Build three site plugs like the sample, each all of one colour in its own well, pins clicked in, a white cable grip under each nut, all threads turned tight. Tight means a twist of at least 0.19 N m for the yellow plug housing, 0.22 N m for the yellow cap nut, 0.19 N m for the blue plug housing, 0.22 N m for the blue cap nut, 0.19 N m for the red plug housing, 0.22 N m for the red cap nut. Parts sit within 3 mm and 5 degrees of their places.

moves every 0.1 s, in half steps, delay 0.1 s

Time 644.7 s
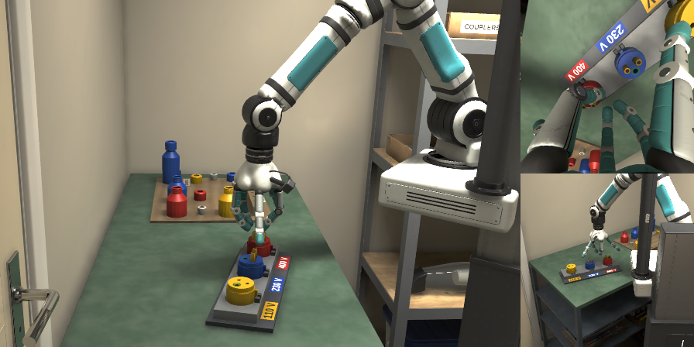C516 R502614553499600503403498523021t500482646i609464633m511515647r489515647l391464633e575482571

R496494626
R496496626i503499498
R497498624l498499498
R497498624i504499497
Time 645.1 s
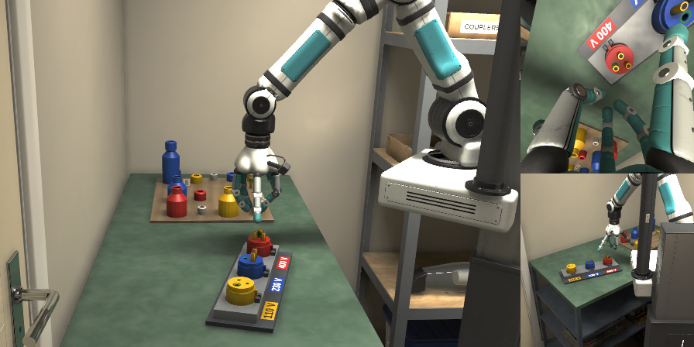C516 R501613579499600501403499524021t500481646i608465634m511515647r489515647l391465633e576480582

R497498624i504498496
R496498626i503499497l496499496
R496498626500502500500
R496498626i503499497
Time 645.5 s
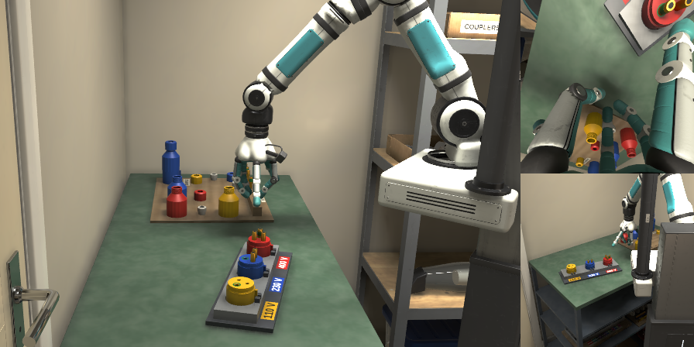C516 R501613606499600501403499524021t500481646i610464631m511515647r489515647l391464633e576481592

R497498624
R497498624
R497498624
R497498624500500500500
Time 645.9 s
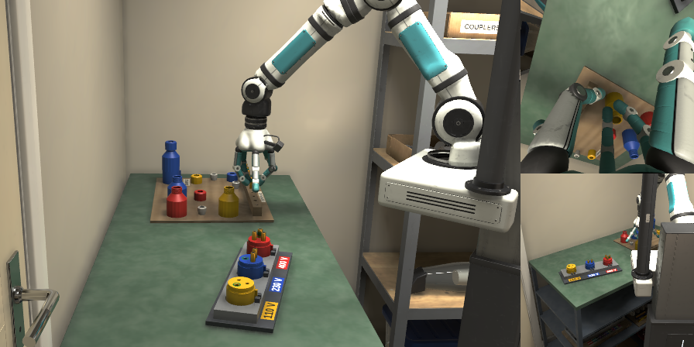C516 R500613633500600501403499525021t500481646i611464631m511515647r489515647l391465633e574484603

R496498626
R496500626
R496502623500502500500
R497508619
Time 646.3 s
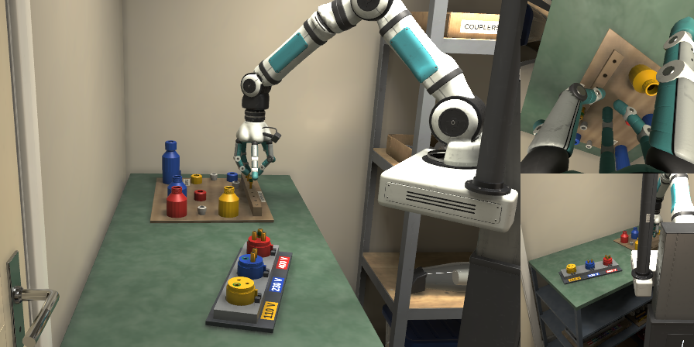C516 R499613659500600500403500525021t500481646i612464630m511515647r489515647l391465633e571490615

R498516610
R500524588
R500528566
R499526537
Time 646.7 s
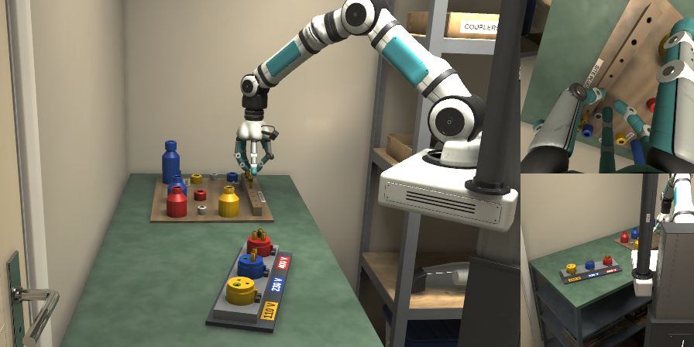C516 R499617681500600499403500525021t500481646i612464630m511515647r489515647l391465633e568499627

R501520516
R503510502
hold
hold
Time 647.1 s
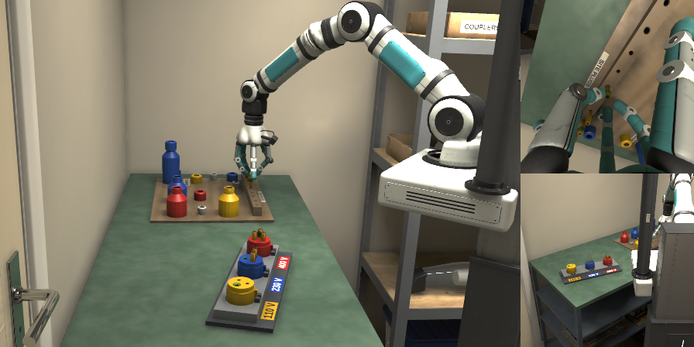C516 R498621684500600500403500525021t500481646i612464630m511515647r489515647l391465633e566503631

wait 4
R501498498
hold
hold
hold
R503510500
R501522498t500501500i501500499m499499500r501498500
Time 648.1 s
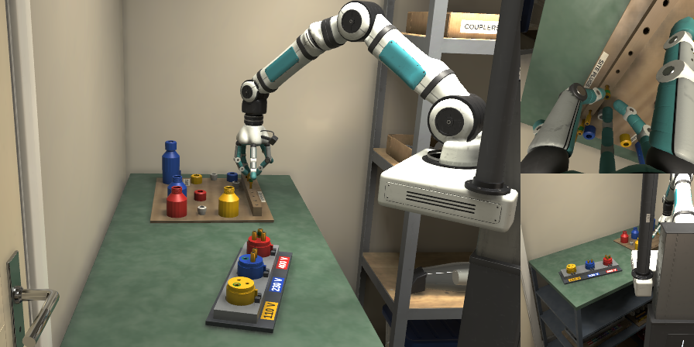C516 R498621684500600500403500525021t500481646i612464630m511515647r489515647l391465633e566503630

R501526498t500505500m497496500r503495500
R502520501
R503510500t500505500m497496500r503495500
R503502500t500505500m497495500r503495500
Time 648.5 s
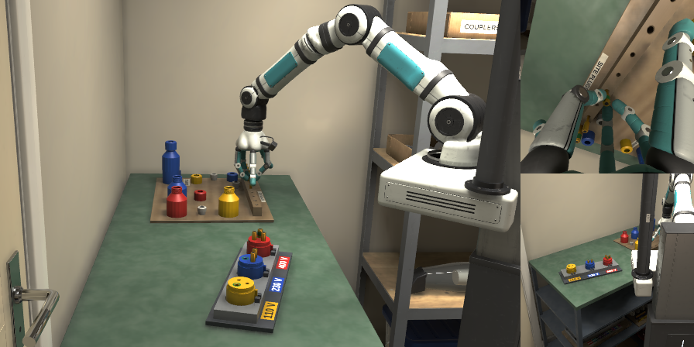C516 R498626684500600500403500525014t500485647i610464631m509512647r491512647l391465633e565505631

Rt500505500m497496500r503495500
Rt500501499m499499499r502498498
Rt500516489i501500499m491488490r510487489l498499498
Rt500529476i498500502m484478479r517477478l501500500
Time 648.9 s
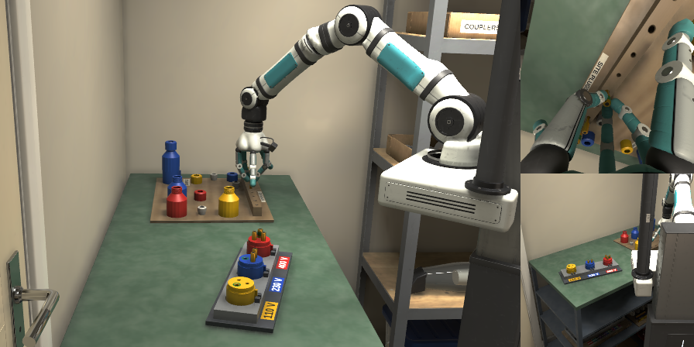C516 R498626684500600500403500525009t500487648i610464632m508510648r493510648l391465633e565506631

Rt500536466i495501504m479472471r521471470l503501503
Rt500535468i494502505m480473472l505502504
R503494500t500532472i494502505m481475475r519473474l505502504
R503482500t500527479i494502505m484478481r516476479l505502504
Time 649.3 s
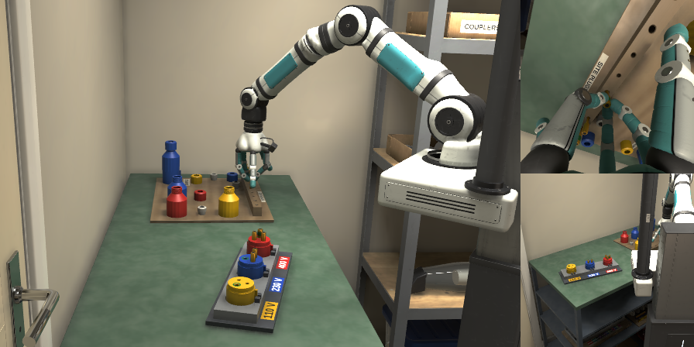C516 R498626684500600500403500525005t500490645i606465635m506509646r494509646l395466636e564506631

R503464500t500525481m485480483r515478481l505502503
R504442498500502500500l502501502
R502426491500504500500t500527479m484479481r516477479
R503414464498510499500t500530475m482476477r517474476l503501502
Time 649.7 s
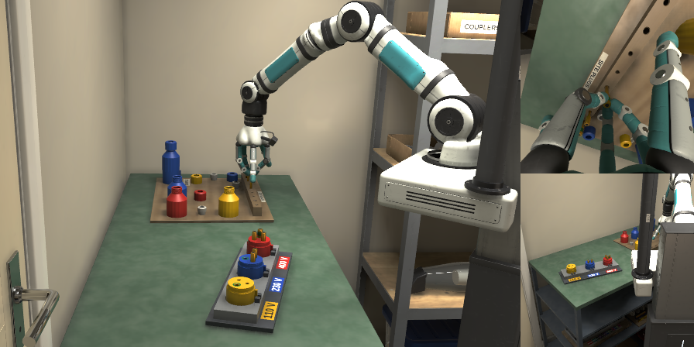C516 R498620684500600500403500526006t500489645i600467640m506509646r494509647l401468641e566502630

R503414434498518499500t500533471m481474474r519472472l502501501
R503434404500526500500t500534470m480473473r520471471
R502458386500530500500l501500501
R503478376500530500500l503501501
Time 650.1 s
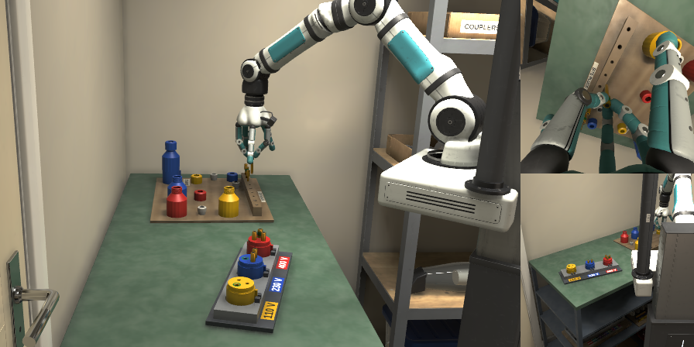C516 R498603671500600500407500538005t500490645i600467640m506509646r494509646l403469642e572491620

R503490376498528499500l502500501
R504498374498528499500
R503502376500528500500m480473472l502500501
R505502375499528502500
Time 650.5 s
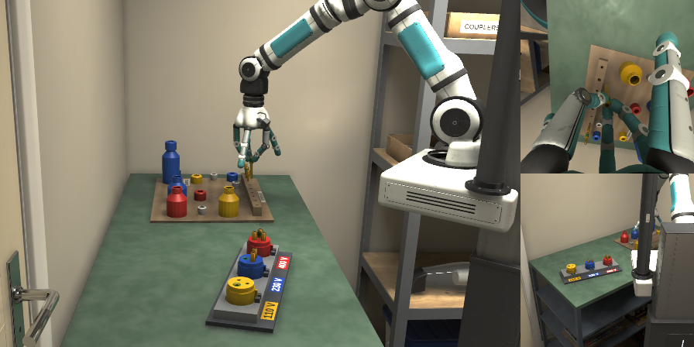C516 R498601644500600501418500557005t500490645i600467640m506509646r494509646l405469643e576483608

R505502375497528500500
R505502375497528500500
R503504376500528500500
R504504377500528500500
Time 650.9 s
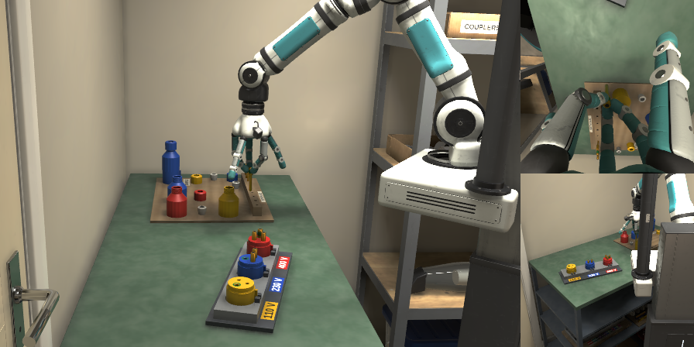C516 R498602617500600501431500572005t500490645i600467640m506509646r494509646l407470644e578479597

R505502375497528500500r519470470l501501500
R505502375497528500500
R504502374497528500500
R503502376499526502500l503501501
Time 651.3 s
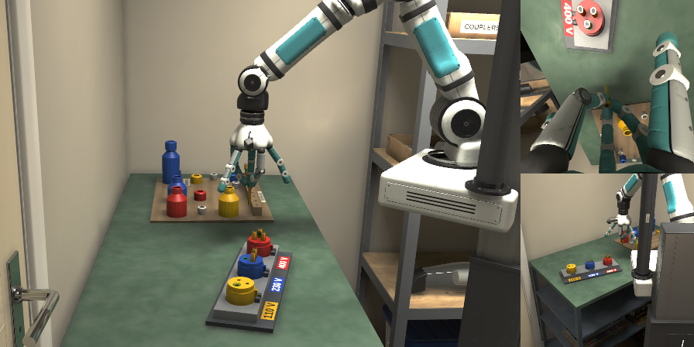C516 R498603591500600501448500585005t500490645i600467640m506509646r494509646l408470644e579478588

R503502376499526502500
R505504375498526499500
R504506377498526499500
R503508381499526502500
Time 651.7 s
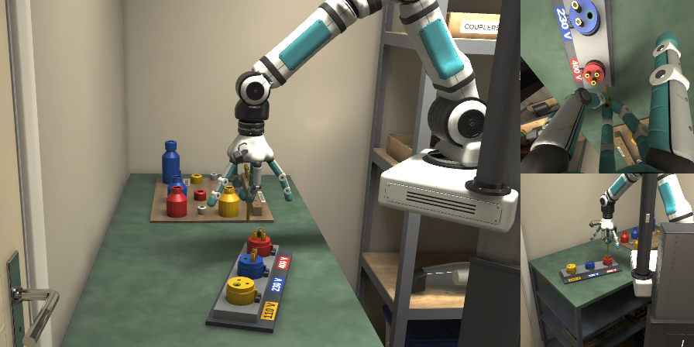C516 R498604564500600501465499594005t500490645i600467640m506509646r494509646l411471645e578480578

R504510390499524502500
R504514407497516500500
R502516428497508500500
R503518457499504502500
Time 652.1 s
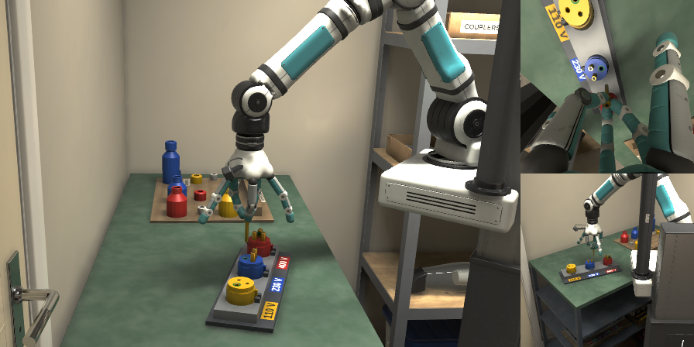C516 R498607540500600501481499598005t500490645i600467640m506509646r494509646l411471645e575483569

R503514480t500529476i498501501m482477477r517473475l502500501
R503508492498502499500t500525481m485480482r515476479
Rt500524482i498501501m485481483r514477480l501500501
R502498501499500502500i497501502l499500500
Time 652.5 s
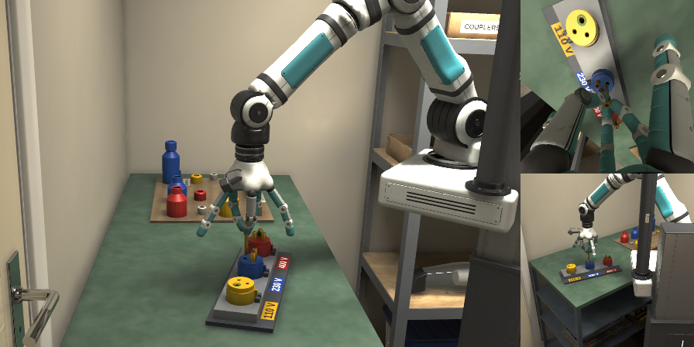C516 R498610534500600500483500599006t500489645i598468641m506509646r494509646l412471646e572485565

hold
hold
hold
hold
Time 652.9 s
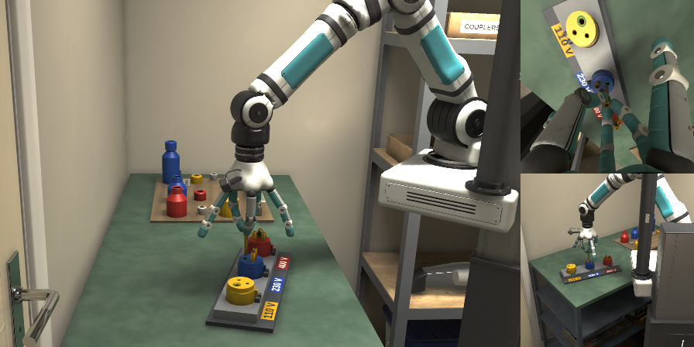C516 R498610534500600500483500599006t500489645i595469643m506509646r493509646l411471646e573485565

R503498502
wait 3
R502504501504500501500
R502510501507500501500
R502516501506500499500
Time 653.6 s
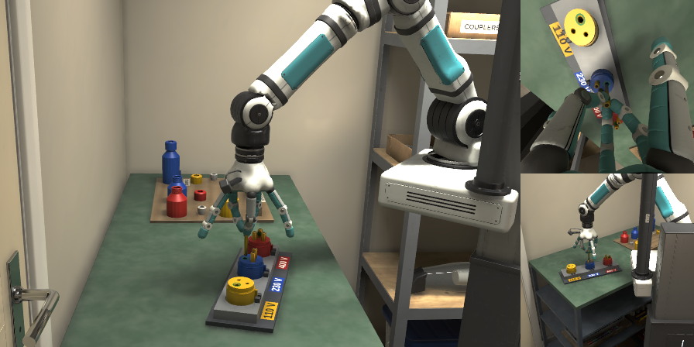C516 R498611534500600502483498599006t500489645i595469643m506509646r493509646l411471646e572485565

R502518501
R502524501
R502528501
R503532502
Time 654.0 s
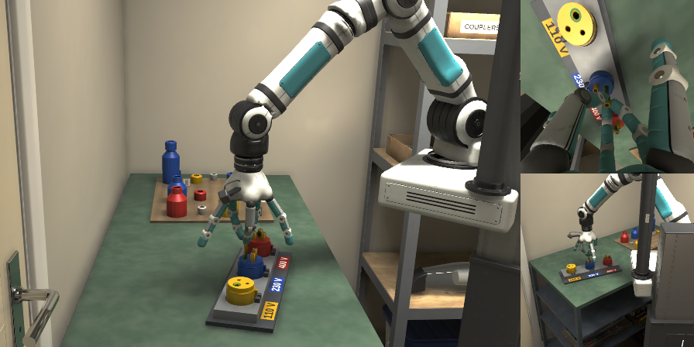C516 R497616534500600503483497598006t500489645i595469643m506509646r493509646l411471646e570488564

R503532502
R503534502t500528478m483478479r516474476
R503538502t500531474m482476476r518472473
R502538501t500534471m480474473r520470470
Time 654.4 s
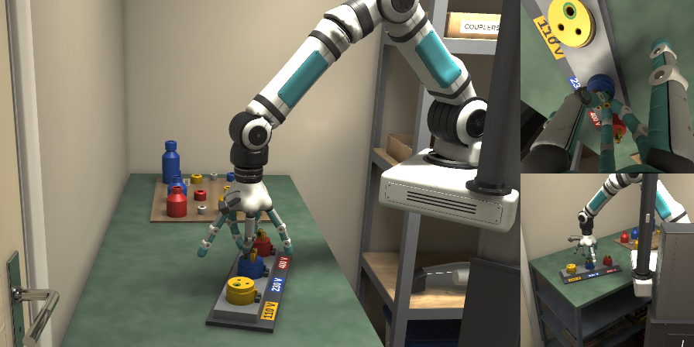C516 R497622534500600503483497598005t500489645i595469643m506508646r493509646l411471646e567490562

R503528502
R504518501t500534469m481473473r521472472
hold
hold
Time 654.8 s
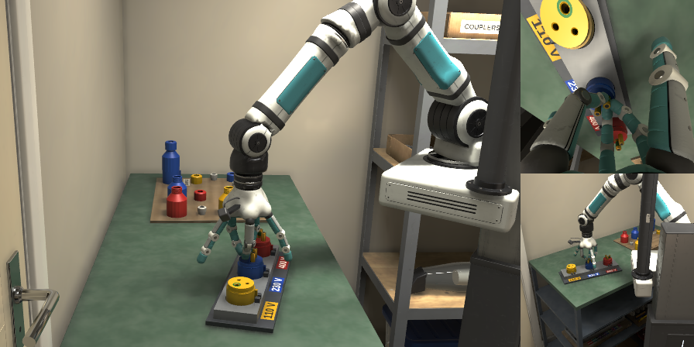C516 R497624534499600503483497598005t500490645i595469643m506509645r493509646l411471646e565492562

R503508502t500527479m485479481r516477480
R503500502t500510494m494492494r506491494
R502498501t500499500m499500500r500499500
Rm500500499r500500499
Rt500500499m500500499r500500499
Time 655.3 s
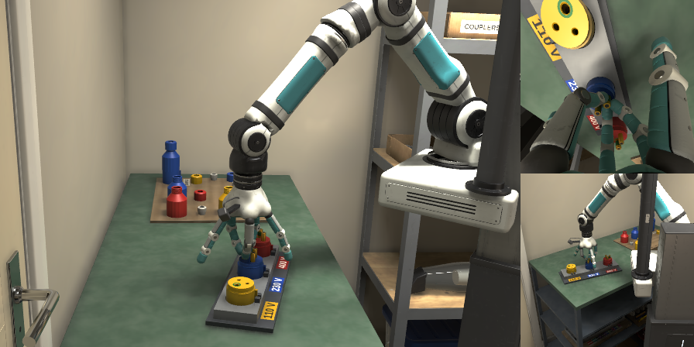C516 R497624534500600504483496598008t500489645i595469643m506510646r493510647l411471646e566492562

R502500501t500500499m500500499r500500499
Rt500498500m501502500r499502500
Rt500496500m502503500r498503500
Rm502503500
Rt500498500i503499498m502502500r498502500l496499498
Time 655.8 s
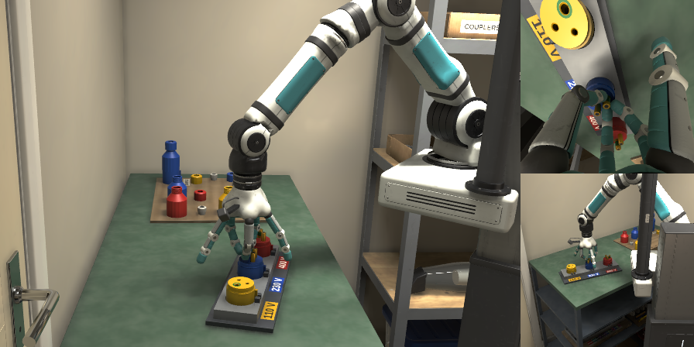C516 R497624534500600503483497598013t500485645i595469643m508512646r491513646l411471646e566492562

R502494501t500499501i509497494m502502501r499502500l487496492
R502480501t500499501i513496491l487496492
R502462507t500498501i512496491l487496492
R503440532i508497493m501501500l489496492
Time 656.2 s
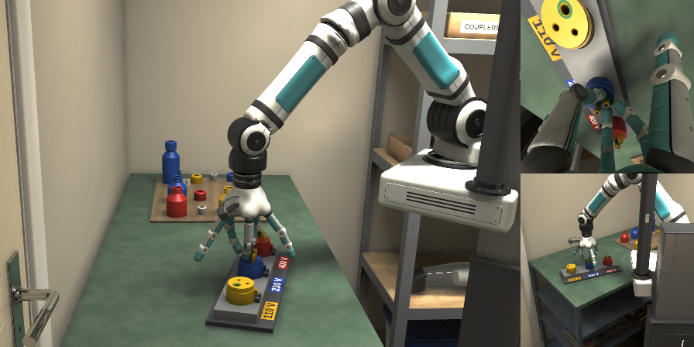C516 R497623534500600503483497598019t500483646i603467638m510514646r489515646l402468640e566491562

R501426564i506498494l491497493
R500438598l492497494
R500464621498502499500
R500486631
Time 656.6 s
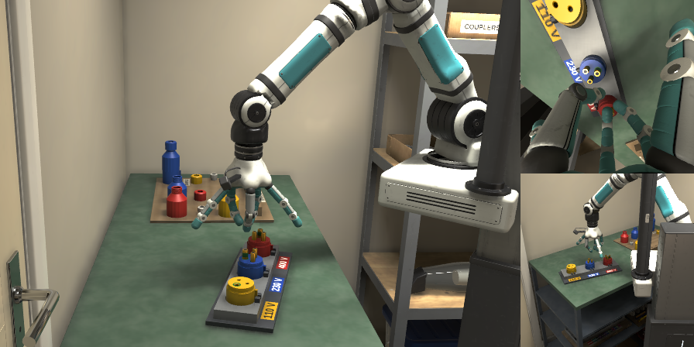C516 R497610546500600503483497598021t500481646i611464631m510515646r489515646l390464631e573484570

R498496630
R498500630l499500499
R500504631i501500500
R500506631
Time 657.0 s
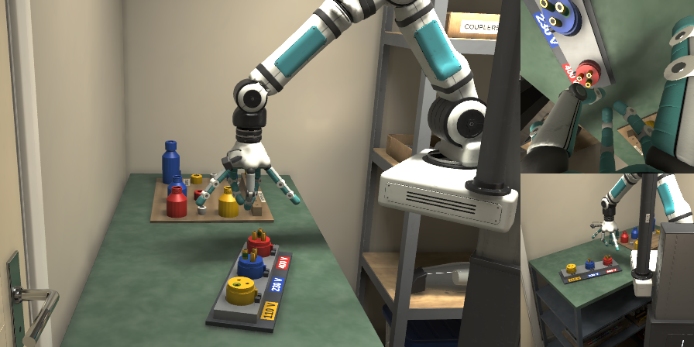C516 R497609574500600502484498599021t500481646i612464629m511515646r489515646l389464631e575481581

R500506631500502500500l498499498
R500506631
R500506631
R500504631502500501500l499500499
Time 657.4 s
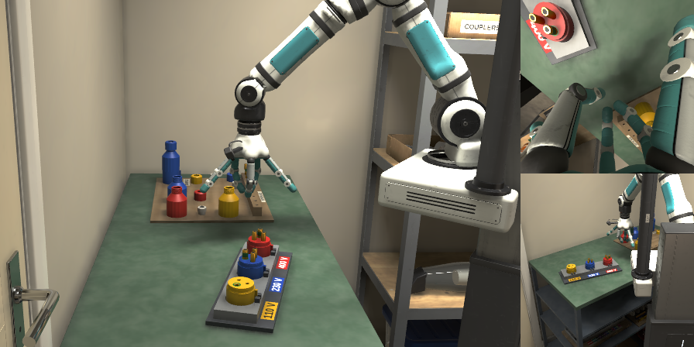C516 R496610602501600501485499599021t500481646i613463629m511515646r489515646l388463630e574482592

R500504631
R500506631
R500506631500502500500
R500506631
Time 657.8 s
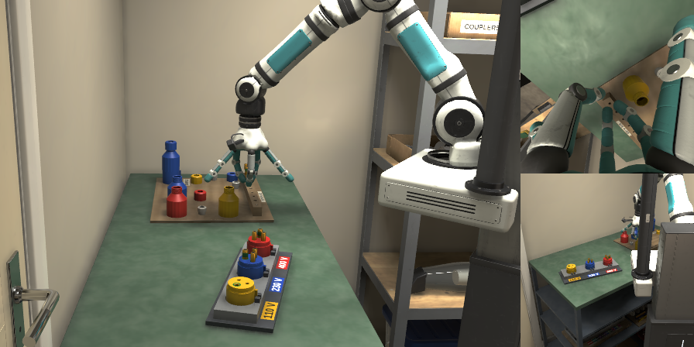C516 R496612630500600501485499599021t500481646i613463629m511515646r489515646l388464630e572485603

R500504631
R500504631l498499498
R500504631
R500506631502502501500
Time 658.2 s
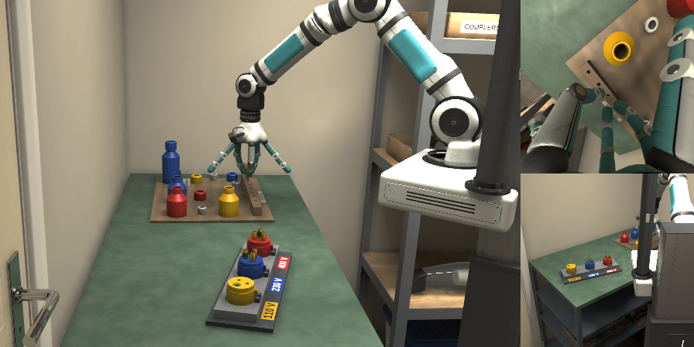C516 R496613658501600500485500599021t500481646i613463629m511515646r489515646l389464631e569492616

R498508630
R499512626
R501514620499500502500
R500516601
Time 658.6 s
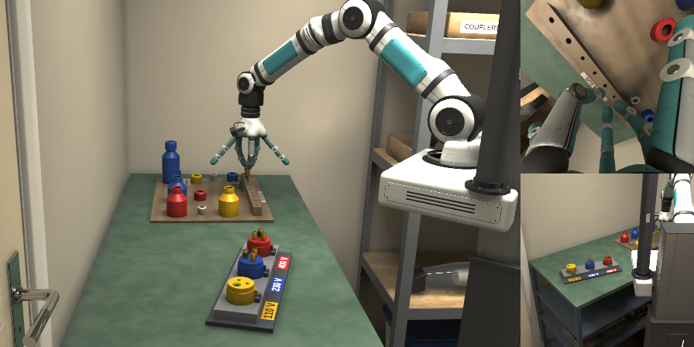C516 R496615686500600500486500599021t500481646i613463629m511515646r489515646l387463629e566503630

R500518578
R502520547
R502518524
hold
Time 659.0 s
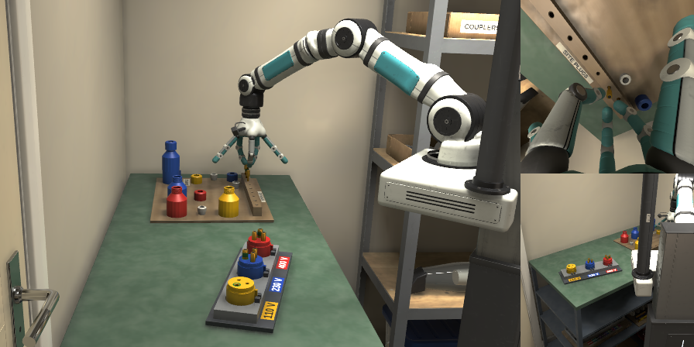C516 R496619703500600499486501599021t500481646i613463629m511515646r489515646l387463629e564515640

R502502501
hold
hold
hold
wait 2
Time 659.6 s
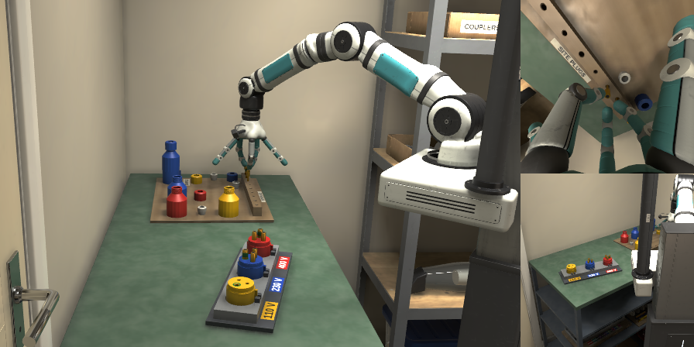C516 R496621704500600500486500599021t500481646i613463629m511515646r489515646l387463629e564516640

hold
R502498497
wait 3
R502510501
R500522500t500501500m500499500r501499500
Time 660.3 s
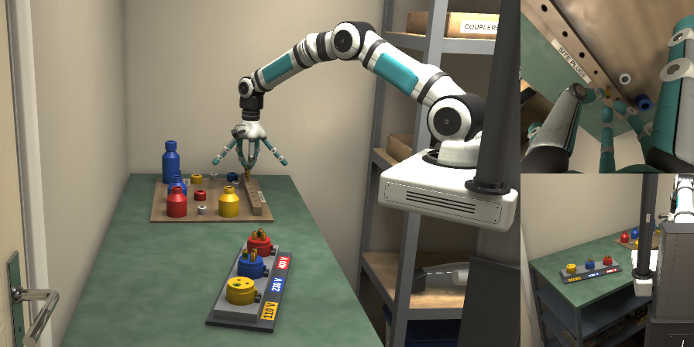C516 R496621704500600500486500599021t500481646i613463629m511515646r489515646l387463629e564516640

R501526498t500504500m498497500r502496500
R501518498t500504500
R503508500t500505500m498497500r503496500
R503502500t500505500m498496500r503496500
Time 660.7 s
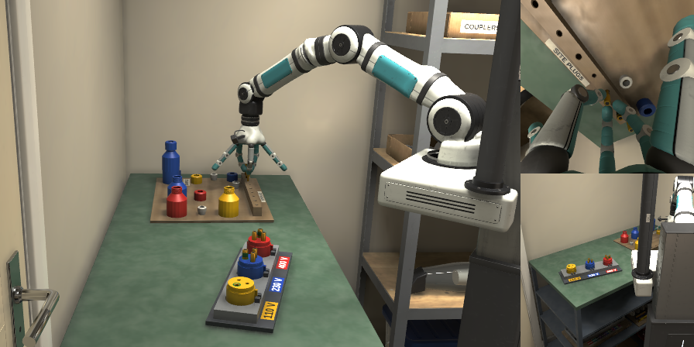C516 R495626704500600500486500599016t500484646i613463629m509513646r491513647l387463629e563518641

Rt500505500m498496500r503496500
Rt500505500m497496500r503496500
Rt500501499m499500499r501499499
Rt500515490i498500502m492489492r509488491l502501502
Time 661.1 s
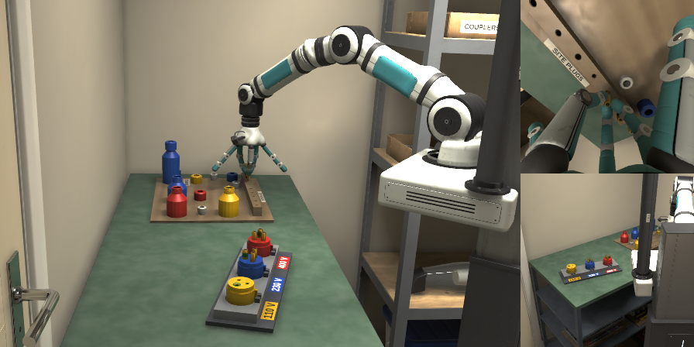C516 R496626704500600500486500599008t500489647i613463629m508510647r493510648l387463629e563519641

Rt500528477i496501504m484479481r516478479l505502504
Rt500536467i494502506m480473472r521471470l507502506
R503494500t500534468i493502506r520472471l506502505
R503480500t500533469i492503506r519473472l506502505
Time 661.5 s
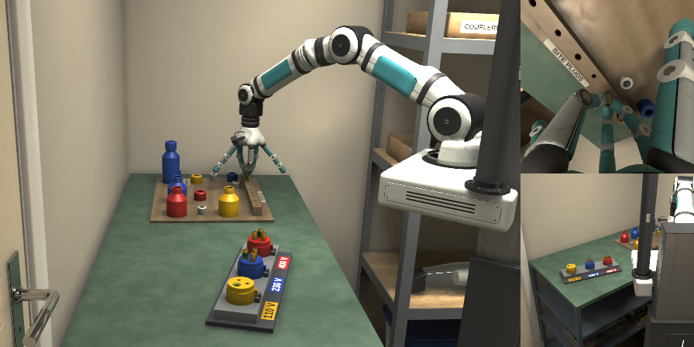C516 R496626704500600500486500599005t500491645i610464632m507509646r494509646l392465633e563519641

R501462498i494502505l506502505
R502440494t500533470m481473473l506502504
R502422484i499500500l506502504
R504418452
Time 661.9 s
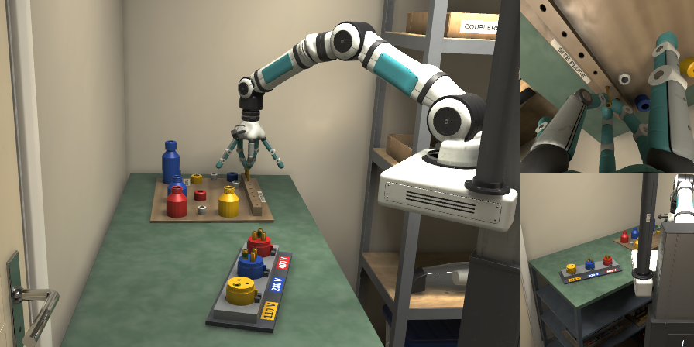C516 R496619703500600500486500599004t500491645i600467640m507509646r494509646l398467639e564515640

R505426415i499500501l505502503
R504446387i495502503l505502503
R505466375
R506484371498502499500i498501501l503501502
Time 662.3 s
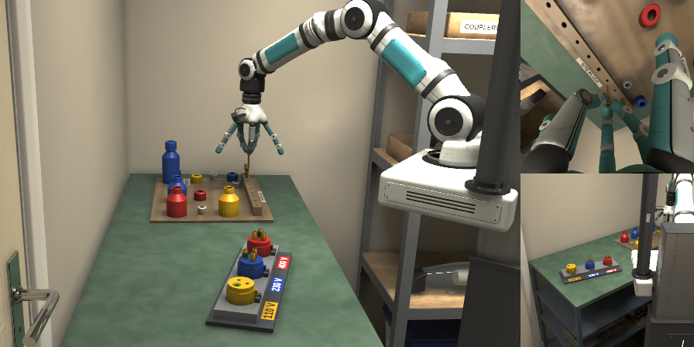C516 R496605688499600500486500599004t500491645i599468641m507509646r494509646l405469642e569499629

R506492371i498501501l503501501
R507496369i498501501
R507496369
R508496372t500532471i497501501l502501501
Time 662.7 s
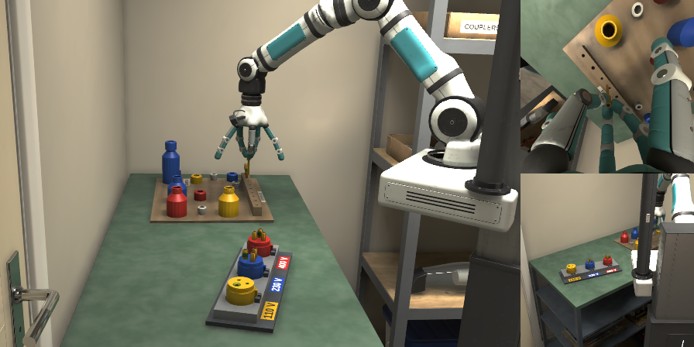C516 R496603660500600500487500599004t500491645i594470643m507509646r494509646l409470644e572488615

R508498372
R506498371i497501501
R506496371
R506496371
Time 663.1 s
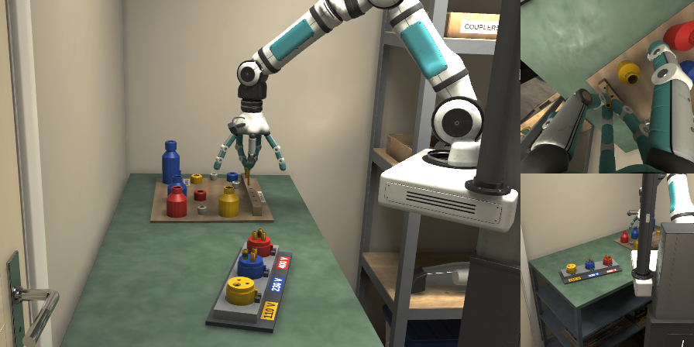C516 R497602632500600500487500599004t500491645i591471644m507509645r494509646l410471645e576482603

R509498371
R508498372
R508498372
R506496371
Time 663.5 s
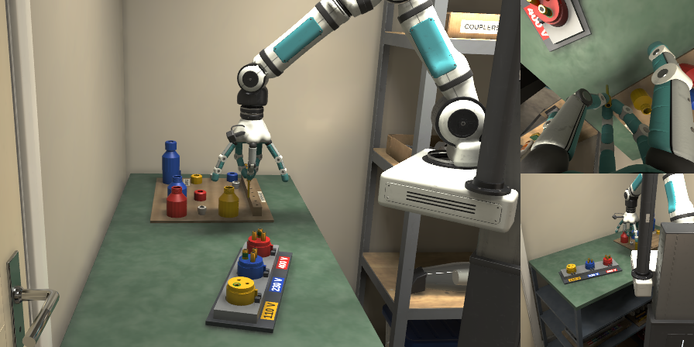C516 R497602604500600500487500599004t500491645i590471645m507509645r494509646l411471645e579479592

R506496371
R506498371
R506498371
R506498371i499500501m481472472r520472472
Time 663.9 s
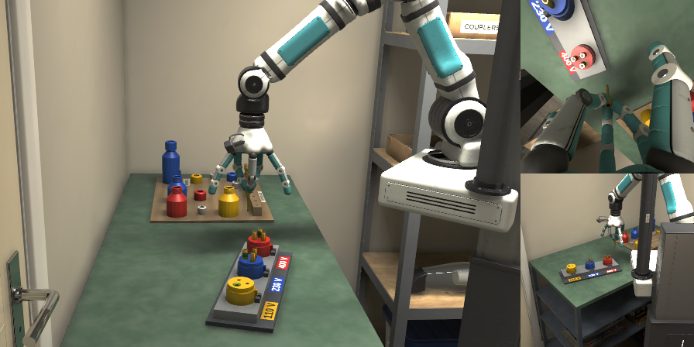C516 R498602577500600500487500599004t500491645i590471645m507509645r494509646l411471645e580478583

R508496372
R509496371
R509496371
R506500371497502500500
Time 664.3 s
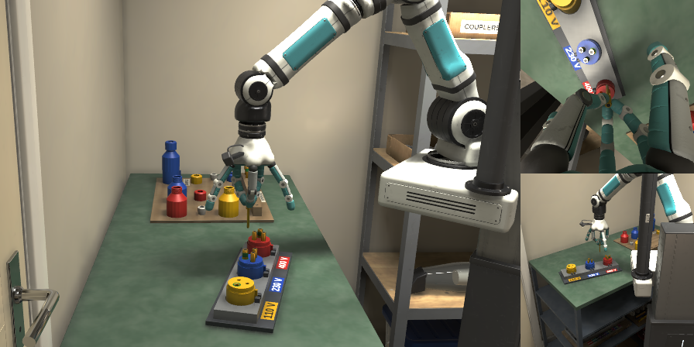C516 R498602549500600500487500599004t500491645i589471645m507509645r494509646l411471645e578480573

R505502372
R507508376
R506512384
R506522404
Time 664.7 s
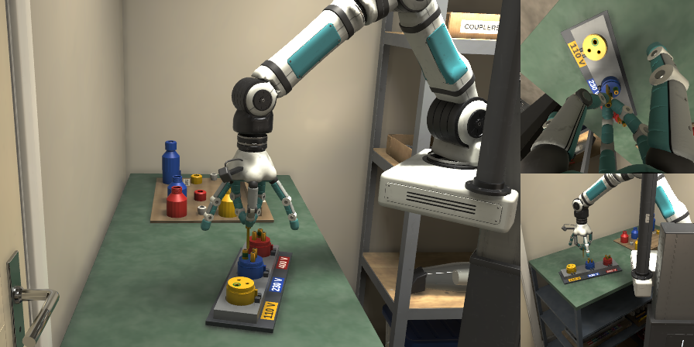C516 R499603521500600500488500599004t500491645i589471645m507509645r494509646l411471645e575485562

R505528428
R503528460
R502520484
R502510497
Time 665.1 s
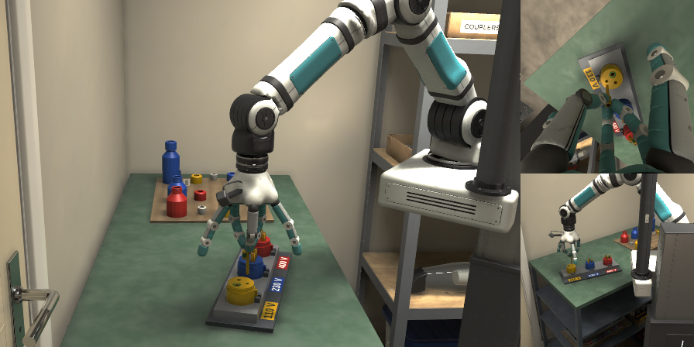C516 R499609505500600500488500599004t500491645i589471645m507509645r494509646l411471645e572491553

hold
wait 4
Rt500532472m480472471
R502498504
hold
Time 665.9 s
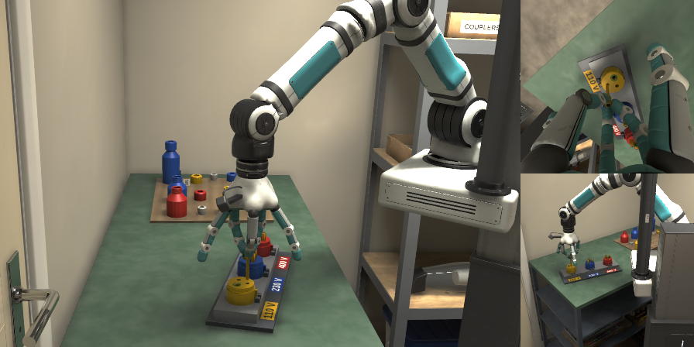C516 R499610504500600499488501599004t500491645i589471645m507509645r494509646l411471645e571492553

hold
hold
R503502500506500502500
R504506498512500504500
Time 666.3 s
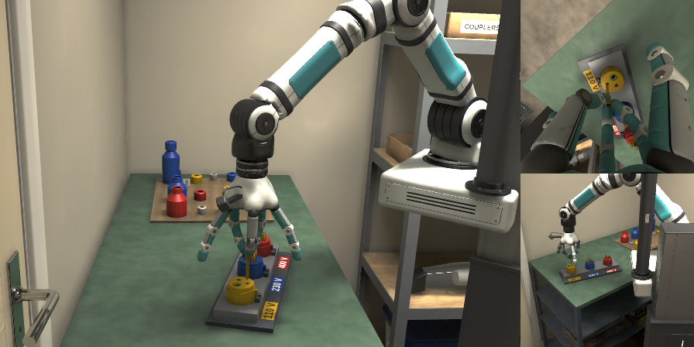C516 R499610505500600499488501599004t500491645i589471645m507509645r494509646l411471645e571491553

R504512498
R502518501
R502524504
R502530501
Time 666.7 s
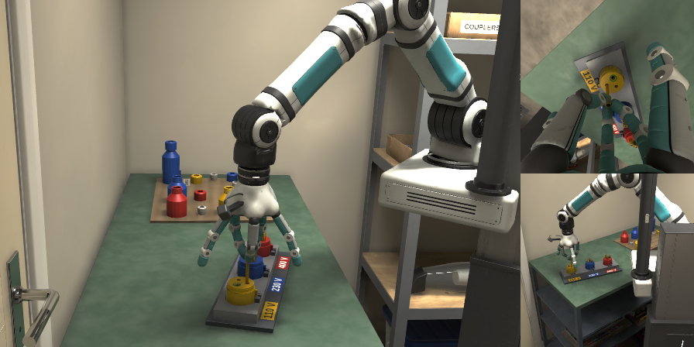C516 R499613504498600505488495599004t500491645i589471645m507509645r494509646l411471645e570493550

R502532501
R502532501
R503536502
R503538502
